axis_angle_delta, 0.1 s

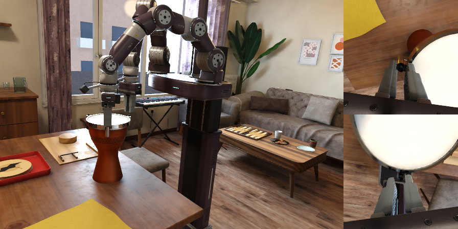R 359 -7 310, 0 1 -100, 33 -94 -1, 17. L 514 83 292, 0 -1 -100, -41 -91 1, 18. Base. Camera 945 935 575, -65 -72 -24, -75 65 8

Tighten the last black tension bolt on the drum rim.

right position: 0.0 0.0 -1.5; rotation: -0.09 -0.25 -0.96 0.6; gripper: 1.7
left position: 0.0 0.0 0.0
base: 0.0 0.0 0.0
